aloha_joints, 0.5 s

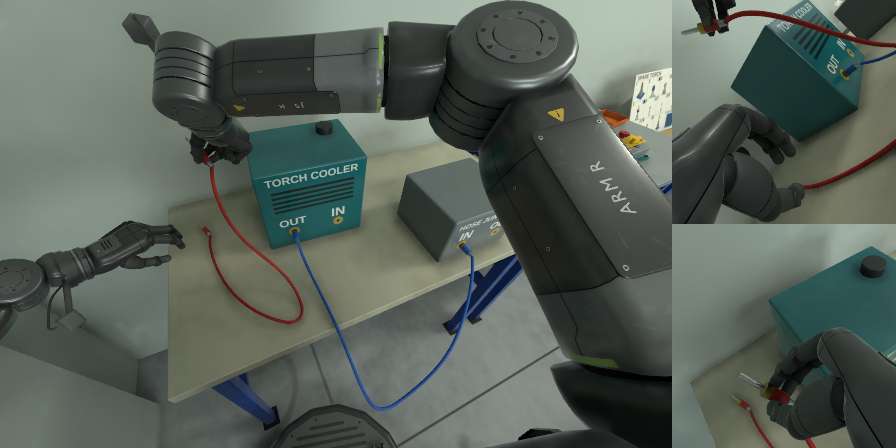R joints 114 -2 -99 78 -105 71 -41, 537 165 294, 22 61 -77, 78 -58 -24, 10, tips 15 33 124, 23 58 125, 7 58 124, -10 43 56, -22 42 51. L joints 10 61 -12 102 -66 38 112, 483 296 99, 48 -33 -81, -45 71 -55, 27, tips 15 -25 124, 24 -68 125, 6 -68 125, -10 -40 66, -21 -39 59. Torso joints 330. Base. Head -9 46. Camera 81 -8 561, 68 -11 -73, -15 -99 1
[0.168, 1.065, -0.202, 1.779, -1.160, 0.663, 1.960, 0.29, 0.015, -0.025, 0.124, 0.024, -0.068, 0.125, 0.006, -0.068, 0.125, -0.010, -0.040, 0.066, -0.021, -0.039, 0.059, 1.988, -0.027, -1.729, 1.368, -1.829, 1.234, -0.709, 0.10, 0.015, 0.033, 0.124, 0.023, 0.058, 0.125, 0.007, 0.058, 0.124, -0.010, 0.043, 0.056, -0.022, 0.042, 0.051, 0.330, 0.000, 0.000, 0.000, -0.151, 0.798]

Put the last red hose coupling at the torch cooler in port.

[0.896, 0.758, -0.551, 1.294, -1.673, 1.192, 2.319, 0.28, 0.015, -0.026, 0.124, 0.024, -0.067, 0.125, 0.006, -0.067, 0.125, -0.010, -0.040, 0.066, -0.021, -0.039, 0.059, 1.990, -0.026, -1.727, 1.369, -1.826, 1.236, -0.711, 0.00, 0.017, 0.053, 0.117, 0.022, 0.048, 0.121, 0.005, 0.047, 0.119, -0.010, 0.043, 0.055, -0.022, 0.042, 0.051, 0.329, 0.000, 0.000, 0.000, -0.151, 0.798]
